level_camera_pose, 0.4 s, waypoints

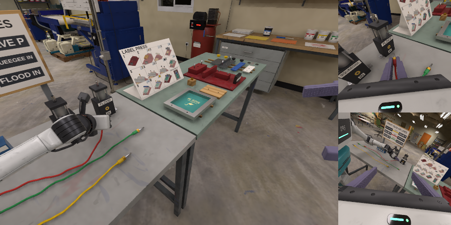R 263 165 208, -87 33 37, 30 -23 92, 128. L -276 410 513, -7 53 84, 100 1 8, 13. Base. Camera 490, 0 60 80, 100 0 0
R566541302413533537530477592128 L431602378493553584600501508013 B500500500

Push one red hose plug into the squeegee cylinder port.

R566541302413533537531477592128 L422603363456554572585500552000
